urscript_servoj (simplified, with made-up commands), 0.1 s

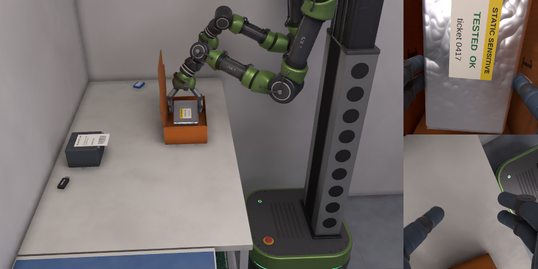R joints -1 -15 133 -20 -83 -165, 395 -270 141, -7 -13 -99, -94 35 2, 60, tips 0 -39 145, 12 38 146, -12 38 146. L joints -33 7 99 -27 -75 -150, 508 21 77, 0 14 -99, 100 0 0, 93, tips 0 55 146, 12 -56 147, -12 -56 147. Torso joints 688. Base. Camera 475 1486 892, -2 -84 -54, -100 3 -2
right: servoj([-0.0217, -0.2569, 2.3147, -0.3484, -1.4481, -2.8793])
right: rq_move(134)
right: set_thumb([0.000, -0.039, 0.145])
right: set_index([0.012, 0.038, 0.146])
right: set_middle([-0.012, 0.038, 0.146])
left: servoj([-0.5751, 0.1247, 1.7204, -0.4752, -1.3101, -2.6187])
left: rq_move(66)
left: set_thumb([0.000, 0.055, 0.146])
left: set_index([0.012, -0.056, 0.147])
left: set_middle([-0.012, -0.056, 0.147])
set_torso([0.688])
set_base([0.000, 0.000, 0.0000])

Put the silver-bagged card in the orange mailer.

right: rq_move(133)
right: set_index([0.012, 0.039, 0.146])
left: servoj([-0.5783, 0.1083, 1.6233, -0.4970, -1.2071, -2.5592])
left: rq_move(95)
left: set_thumb([0.000, 0.036, 0.146])
left: set_index([0.012, -0.040, 0.148])
left: set_middle([-0.012, -0.042, 0.148])
set_base([0.000, 0.000, -0.0001])
